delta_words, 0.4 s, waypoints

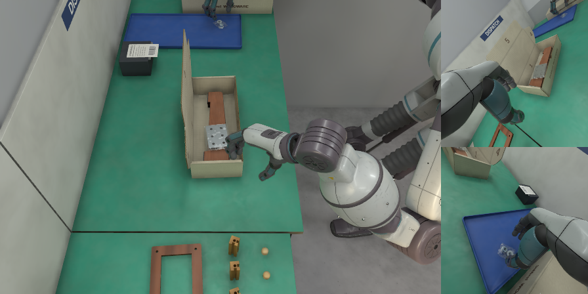R -1 915 1383, 0 100 1, -80 0 -60, 58, tips 21 19 153, 30 97 155, 6 97 154. L 74 784 529, -25 97 0, 71 18 -68, 69, tips 21 -13 153, 30 -103 155, 6 -103 154. Base. Camera 1790, 0 80 59, 100 0 0

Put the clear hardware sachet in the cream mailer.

R down 50 away 3 close 1t500500500i500500500m500500500 L right 0 close 1t500501500i500501499m500500500 B500500500
